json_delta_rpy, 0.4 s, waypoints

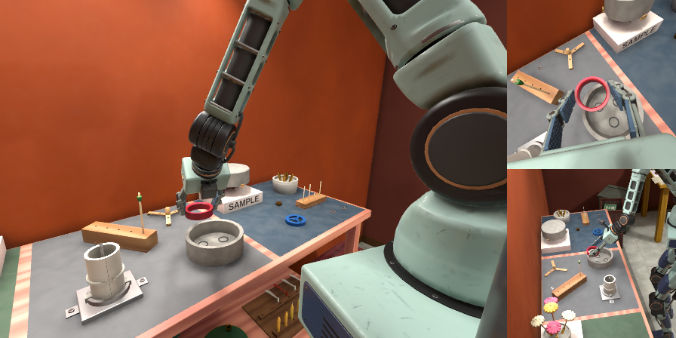R 508 230 123, 65 4 -76, 6 -100 0, 74. Base. Camera -116 304 389, 91 -33 -26, -34 -94 1

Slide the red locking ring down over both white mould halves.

{"arm": {"position": {"x": -80.4, "y": 127.3, "z": 33.3}, "rotation": {"roll": 0.3, "pitch": 0.5, "yaw": 15.0}, "grip": 0.47}, "base": {"forward": 0.0, "left": 0.1, "turn_left": 0.0}}
